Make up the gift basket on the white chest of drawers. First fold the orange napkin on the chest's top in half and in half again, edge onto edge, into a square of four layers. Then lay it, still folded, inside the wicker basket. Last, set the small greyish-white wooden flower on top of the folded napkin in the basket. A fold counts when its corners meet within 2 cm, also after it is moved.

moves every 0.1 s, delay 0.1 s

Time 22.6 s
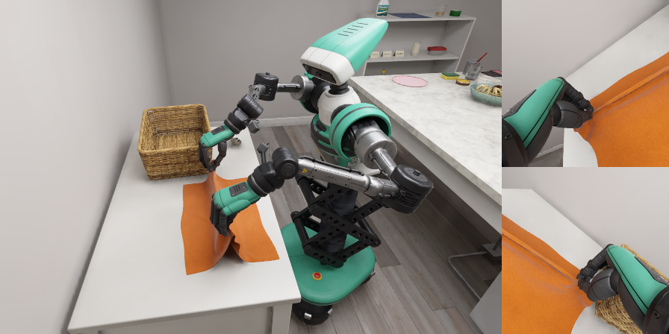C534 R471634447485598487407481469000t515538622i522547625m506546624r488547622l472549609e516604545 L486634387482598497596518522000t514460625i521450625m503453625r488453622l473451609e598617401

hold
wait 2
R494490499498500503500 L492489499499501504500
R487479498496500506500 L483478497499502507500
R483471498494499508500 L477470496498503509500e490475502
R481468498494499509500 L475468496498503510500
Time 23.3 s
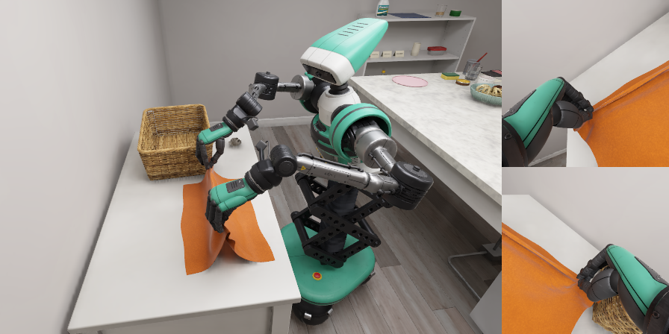C534 R468630446480597484408476470000t515538622i522547625m506546624r488547622l472549609e516602545 L482629386477597497595523520000t514460625i521450625m503453625r488453622l473451609e597612401

R480468497494499509500e504486501 L474468496498503511500
R481471496494499510500 L474469495498503512500
R485485497494500511500 L480485496498502512500
R490503498496501512500 L486503497498501512500
R499519499498502510500 L496519498499501511500
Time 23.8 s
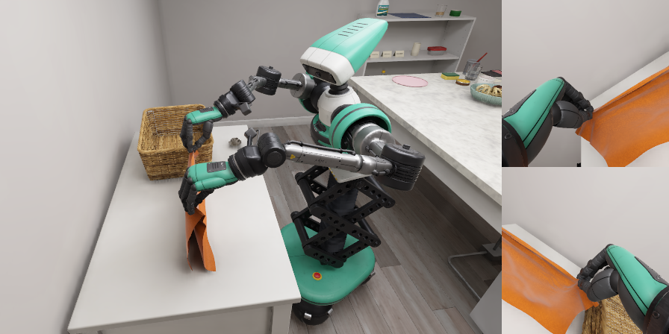C534 R457615444464589473414457472000t515538622i522547624m506546624r488547622l472549609e517598546 L468614383458590495589543514000t514460625i521450625m503453625r488453622l473451609e590602403

R508528501499502508500 L508527500499501508500
R520527503500503506500 L521528503499500506500
R530523504501503504500e494512506 L529523505500500504500
R534519505501503504500e495514502 L534520506500500503500
R535518505501503503500 L535520506500500503500
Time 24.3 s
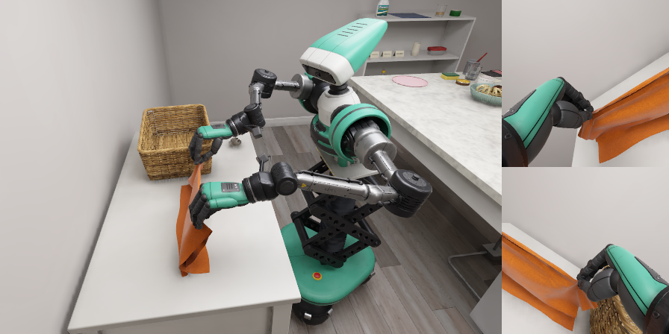C534 R463627445450583474420445476000t515538622i522547624m506546624r488547622l472549609e513603550 L473626384445583493583555512000t514460625i521450625m503453625r488453622l473451609e600623401

R534518505501503502500 L535519505500500502500
R534521505501502502500e498516497 L535521504500500501500e523542518
R531519505501502502500e499517495 L532520504499500501500
R529518505501502502500e500518495 L529519504
R527518504e501520494 L528518504500501501500
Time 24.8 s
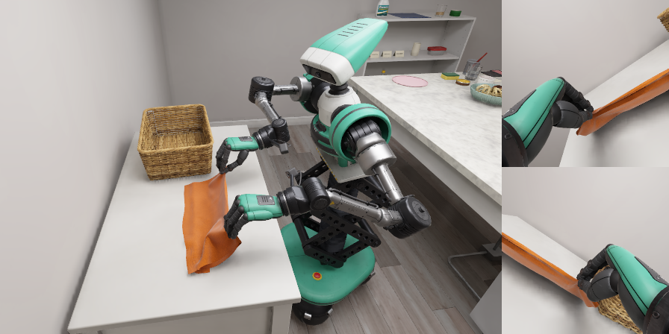C534 R481637448445580477422441479000t515538622i522547624m506546624r488547622l472549609e512610549 L491637387441580492580560512000t514460625i521450625m503453625r488453622l473451609e612650410

R527519504501501501500e502518493 L528520504
R527519504e502521494 L527520505
R526519504500501501500e503522493 L527519504500500500500
R524517504500502501500e504521494 L525517504500500501500
R520514503e505520494 L521515503
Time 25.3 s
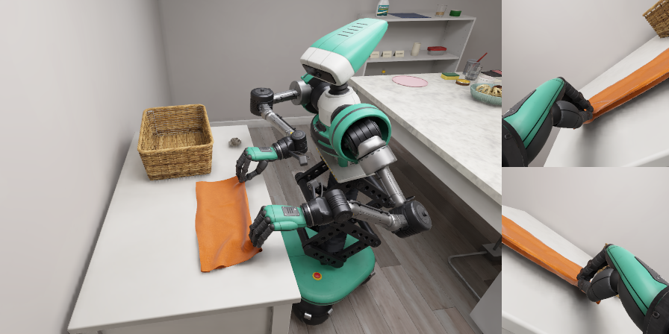C534 R496648450443579479423439480000t515538622i522547624m506546624r488547622l472549609e513621546 L506647390439579493578561511000t514460625i521450625m503453625r488453622l473451609e623663422

R512508502e503513497 L512509502
hold
hold
hold
R500500500
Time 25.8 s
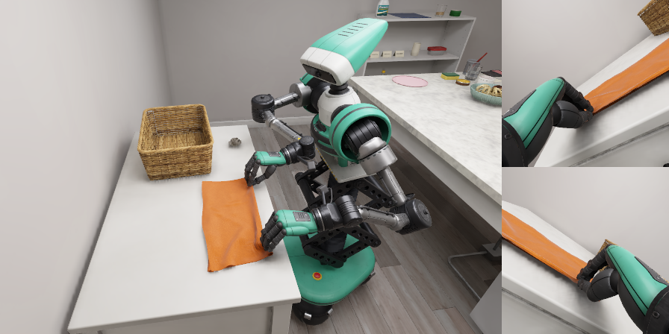C534 R502651451442579480423439481000t515538622i522547624m506546624r488547622l472549609e514626545 L512651391439579493578562511000t514460625i521450625m503453625r488453622l473451609e627666428

hold
Rt503524489i498487494m499495497r499505500l499504501 Lt505469484i498516492m502505496r499495501l498496501
Rt501503498i500511502m498512501r499514501l497516502 Lt502495496i500493501m500486501r499483501l497488502
Rt500482502i500524502m498530502r499529501l499528501 Lt501521500i500478501m500472501r499474500l498475501
Rt500475503i501527501m499527502r500527500 Lt501528500i499475500m500471500r500475499l501475499
Rt500476502i500519499m499516499r501517499 Lt501528501r501485499
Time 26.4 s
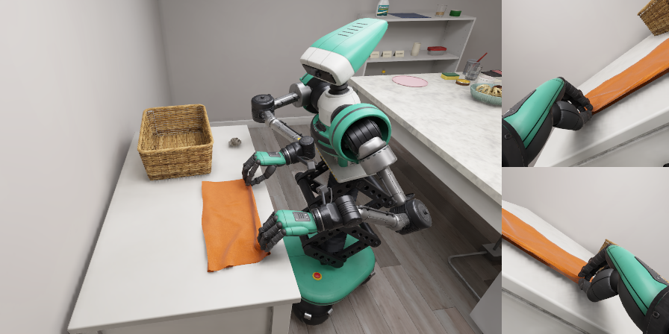C534 R502652451442579480423439481006t515536622i521557626m505559625r486562623l470565611e514626545 L512651390439579493578561511005t515460623i521442626m503439626r486437623l470438611e627666428

Rt500488501i500512499m500509499r501507499l502508498 Lt500514500i500489499r501492499l502491498
Rt500489500 Lt500512501l501495499
Rt499488501i500503500 Lt500512501
Rt499487500 Lt500514501
Rt499486501 Lt500515501
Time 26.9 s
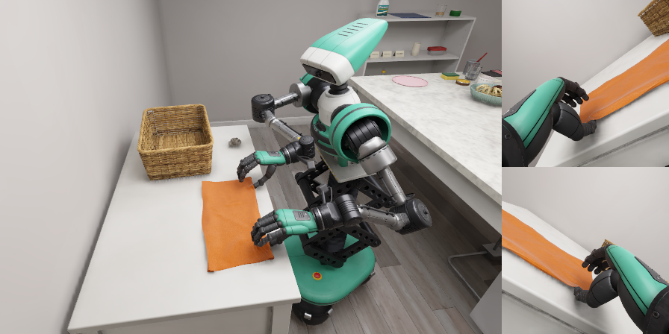C534 R501651451442579480423438482044t516520624i521579626m504579625r487580622l472582609e514626545 L512650391439579492578562511044t515479623i521421626m504420625r487420621l472418609e627666428

Rt499486501 Lt500515501
Rt499485501 Lt500516500
Rt499485500 Lt501517500
R501503499t499484500 Lt501517500
R503496500501500497500t498483500 L503496500501500497500t501518501
R507486500503499493500 L506486501501500492500
R503480500503497491500t499487500e498488502 L502481500501497490500t500514500
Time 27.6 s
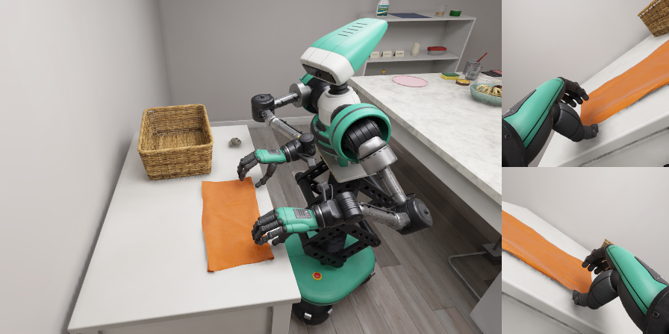C534 R502649452444581480421441481055t515509624i521579626m504579625r487580622l472582609e514626545 L513648391441581493580559512056t516491625i521421626m504420625r487420621l472418609e627665427

R495480499503495491500t500502500e495481507 L495481498502493490500t499498500
R485486497503492493500t501510501e493479512 L485486497502488492500t499490500
R477494494503489495500t501511500e492481515 L475493495501484494500t499488500
R473497492503487496500e492481518 L470498495500483495500t500492500
R471499492503487496500t500504500e493483517 L470499494501483496500
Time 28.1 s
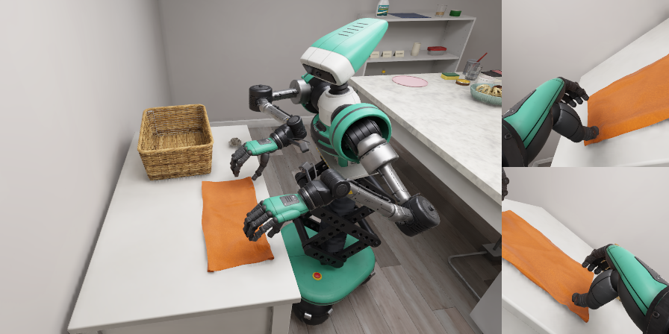C534 R496643449459589479418454466052t515512624i521579626m504579625r487580622l472582609e511617549 L506642389457589486584545530053t515488624i521421626m504420625r487420621l472418609e622653415

R472498492502487496500e494491515 L470498494501482496500
R472498492503487497500t500501500e496498510 L470498495501482496500
R471499492503487497500 L469498495502483496500
R472500493503487497500e498499505 L470499494502483497500
R476500493503489498500e500492502 L475499494502484498500
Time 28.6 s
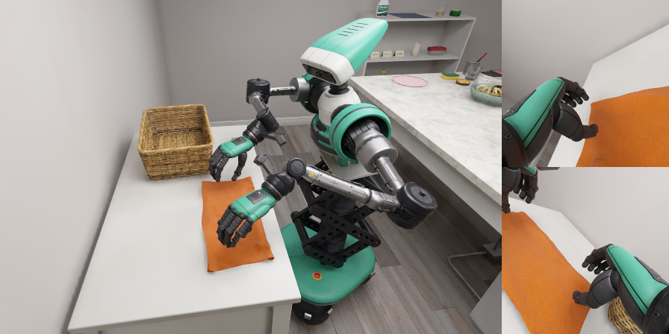C534 R481642444471593476426462444050t515514624i521579626m504579625r487580622l472582609e509613556 L490642385471593477573537557051t515486625i521421625m504420625r487420621l472418609e606632403

R481499495502492498500e501492499 L480498496502488498500
R489499497501495499500 L488498498501493499500
hold
hold
hold
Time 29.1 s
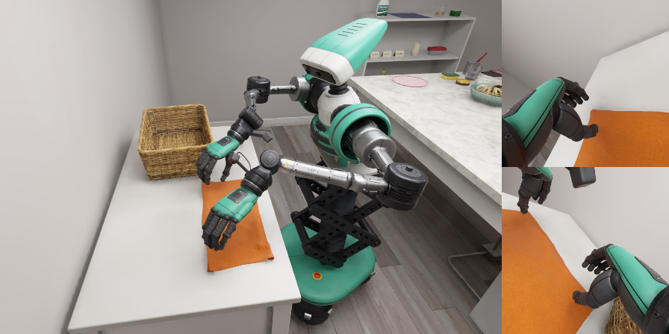C534 R475642442475594476432466436050t515514624i521579626m504579625r487580622l472582609e509610556 L483642383477594475564534569051t515486625i521421625m504420625r487420621l472418609e595615401

R493508493 L494507493
R486515488 L488514488
R487518489 L489517489
R493517493500500500500 L494516493500500500500
R498516498 L498516497
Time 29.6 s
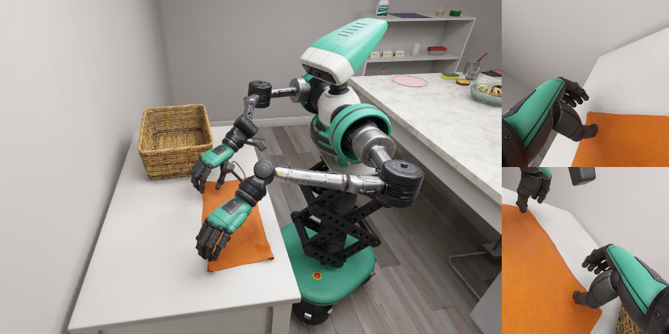C534 R470648438475594476432466436050t515514624i521579626m504579625r487580622l472582609e511614551 L479648379477594475564534568051t515486625i521421625m504420625r487420621l472418609e593612401

R500515500 L500514500
R500509501 L501509501
hold
R499505499t500497501
Rt500496501
Rt500495501 Lt500503500
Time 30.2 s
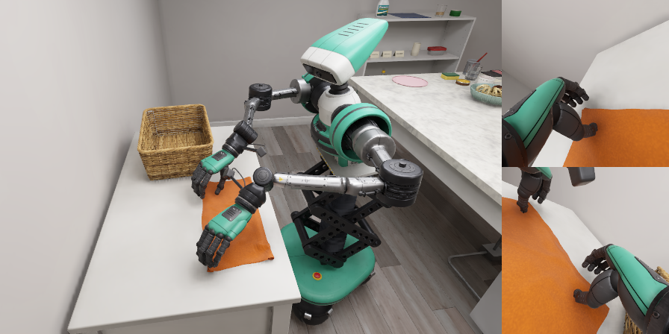C534 R471652438475594476432466435046t515518624i521579626m504579625r487580622l472582609e511617551 L479652379476594475564534568048t515484624i521421625m504420625r487420621l472418609e592612401

R500505501500501500500t501494501 L498504500500501500500
R501505503500502500500t501493501 L495504502500503500500t500504500
R504504505500504500500 L493504505500505500500
R508504508500505500500t500489500e497496506 L490504508500507500500
R511504510500506500500t500488500 L488504510500508500500t503504501
R511504512500507500500t500487500 L488503511500509500500t504505501
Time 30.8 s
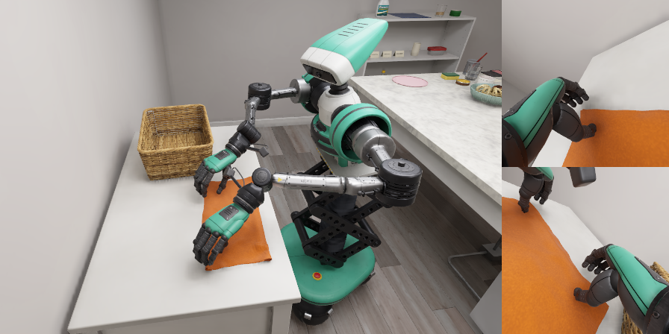C534 R473652440474594477429466439044t515520624i521579626m504579625r487580622l472582609e510616552 L476652381475594477569534564048t512484624i521421625m504420625r487420621l472418609e591612401

R510504510500506500500t500487501 L489503511500509500500t505506501
R508504508501505500500t499487501 L491504509500507500500t505505501
R505504505501503500500t499487501 L494504505500504500500t505505501
Rt499487500
Rt499487500 Lt505505500
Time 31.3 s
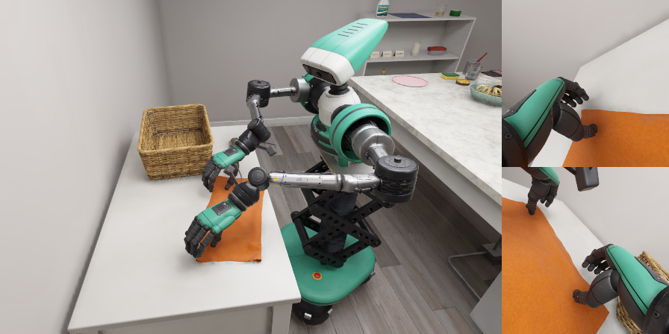C534 R477652445472594480423465446048t515516624i521579626m504579625r487580622l472582609e509615555 L472651386472594480577534554050t514485625i521421625m504420625r487420621l472418609e589610401

hold
R500505500500501500500t499487500 L499505501t505505500
R502505502500502500500 L497504503500502500500
R505506505500503500500 L494504506500505500500
R509506508500505500500 L491504511500507500500
R513506509501507500500 L489505515500509500500
